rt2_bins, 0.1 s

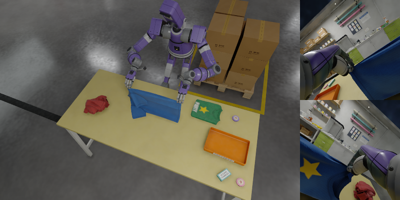R 650 -211 210, 54 0 -84, 84 0 54, 0, tips 15 45 122, 16 59 126, 5 57 125, -13 52 122. L 650 213 211, 55 0 -84, -84 0 -55, 0, tips 16 -45 121, 24 -57 125, 4 -56 125, -12 -51 122. Base. Camera 1530 400 1432, -53 -27 -80, -38 92 -5

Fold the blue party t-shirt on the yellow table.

0 121 128 122 128 130 128 255 128 128 128 128 128 128 128 128 128 128 128 128 121 128 122 128 129 128 255 128 128 128 128 128 128 128 128 128 128 128 128 128 128 128
